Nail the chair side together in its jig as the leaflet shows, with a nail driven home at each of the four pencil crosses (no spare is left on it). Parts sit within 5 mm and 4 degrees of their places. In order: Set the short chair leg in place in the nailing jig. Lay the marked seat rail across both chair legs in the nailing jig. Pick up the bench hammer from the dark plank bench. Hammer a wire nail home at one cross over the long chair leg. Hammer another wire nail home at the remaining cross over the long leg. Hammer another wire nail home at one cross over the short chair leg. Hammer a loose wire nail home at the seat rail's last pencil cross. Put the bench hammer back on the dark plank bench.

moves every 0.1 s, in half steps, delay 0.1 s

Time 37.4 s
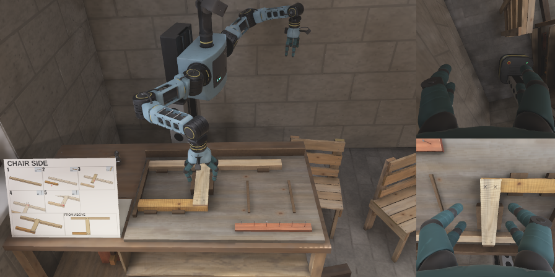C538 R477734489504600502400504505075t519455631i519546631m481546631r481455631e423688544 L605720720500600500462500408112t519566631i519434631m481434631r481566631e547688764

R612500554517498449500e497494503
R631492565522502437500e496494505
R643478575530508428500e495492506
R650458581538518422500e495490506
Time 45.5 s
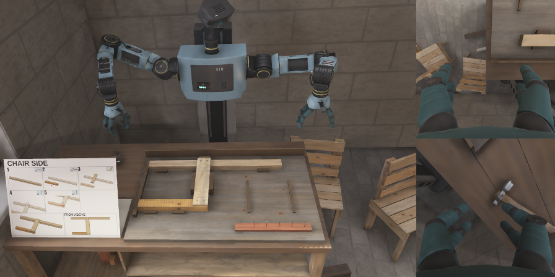C538 R380737575501600497432499427055t519464631i519535631m481535631r481465631e370671652 L593720543500600500400500508112t519566631i519434631m481434631r481566631e617688612

R476510482498572499500
R477510483498570499500
R477510483498570499500
R479512485500570497500
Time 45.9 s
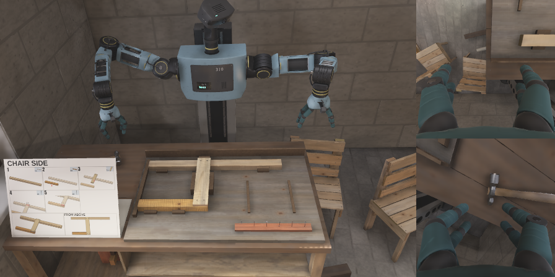C538 R376739571501600497407500463056t519464631i519536631m481536631r481464631e369672649 L593720543500600500400500508112t519566631i519434631m481434631r481566631e617688612

R477512483500572497500
R479512485500572497500
R479514485501570498500
R479514487501570498500
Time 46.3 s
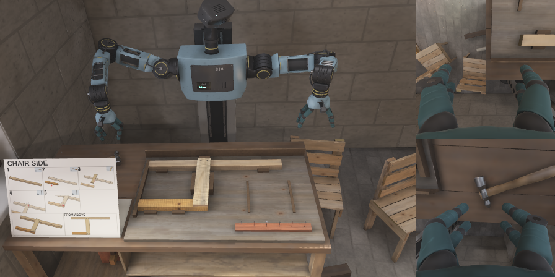C538 R371742567502600497401502512056t519464631i519536631m481536631r481464631e368674645 L593720543500600500400500508112t519566631i519434631m481434631r481566631e617688612

R480514486500570500500
R480514486500572500500
R480516486503572500500
R480516486503570500500
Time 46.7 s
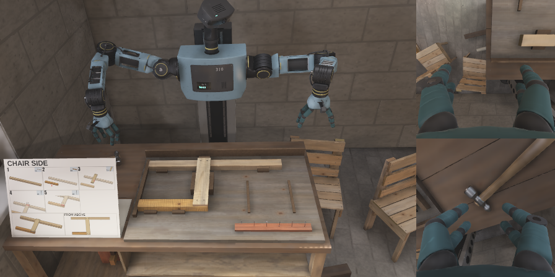C538 R368744565501600497413502549056t519464631i519536631m481536631r481464631e367675642 L593720543500600500400500508112t519566631i519434631m481434631r481566631e617688612

R482516487503570500500
R482516487502570501500
R484516489502570501500
R486516488502566501500
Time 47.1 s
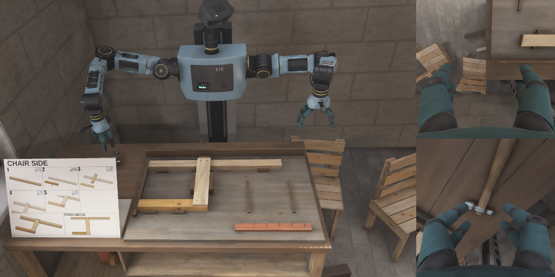C538 R364748562500600499446501584056t519464631i519536631m481536631r481464631e365680638 L593720543500600500400500508112t519566631i519434631m481434631r481566631e617688612

R489514491502552501500
R491510495500536500500
R494504498500520500500
hold
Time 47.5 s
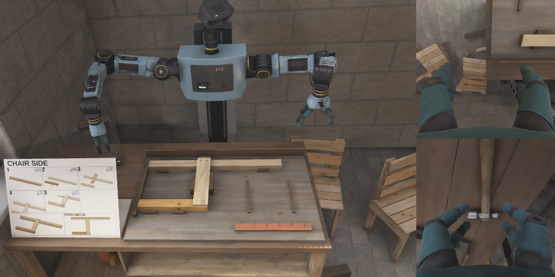C538 R363750560500600500469500595056t519464631i519536631m481536631r481464631e365683636 L593720543500600500400500508112t519566631i519434631m481434631r481566631e617688612

hold
hold
R502510504
R503522503
R505546504
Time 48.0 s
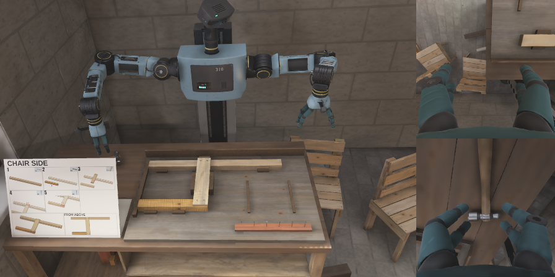C538 R363751560500600500471500596056t519464631i519536631m481536631r481464631e364684636 L593720543500600500400500508112t519566631i519434631m481434631r481566631e617688612

R505566504
R502576504
R502574504
R502560504
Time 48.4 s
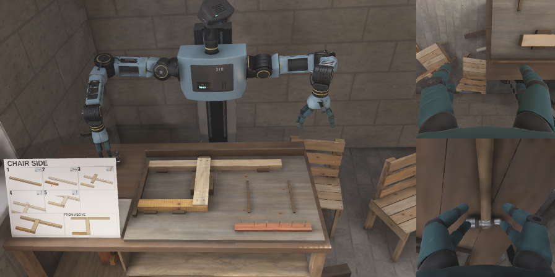C538 R363761561500600500471500596056t519464631i519536631m481536631r481464631e364688635 L593720543500600500400500508112t519566631i519434631m481434631r481566631e617688612

R500546503
R500528503
R502516501
hold
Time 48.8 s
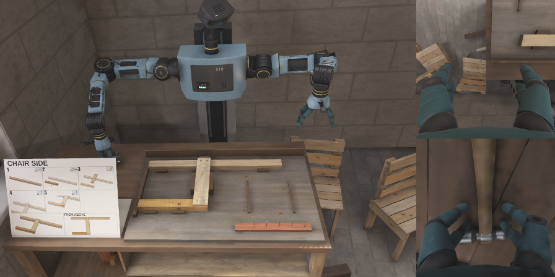C538 R363770561500600500471500596056t519464631i519536631m481536631r481464631e364693634 L593720543500600500400500508112t519566631i519434631m481434631r481566631e617688612

hold
hold
Rt500505500i500495500m500495500r500505500
R500500503
R500496503
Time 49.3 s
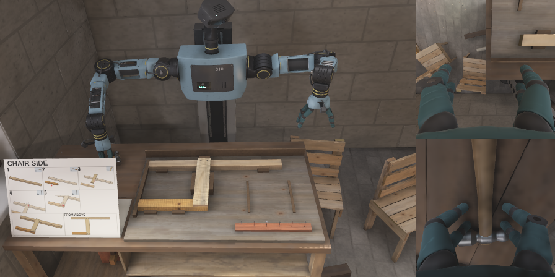C538 R363770561500600500471500596055t519465631i519536631m481536631r481464631e364693634 L593720543500600500400500508112t519566631i519434631m481434631r481566631e617688612

R500492503t500505500i500495500m500495500r500505500
R500490500i500495500m500495500r500505500
R500490500t500504500i500495500m500495500r500505500
Rt500504500i500495500m500495500r500505500
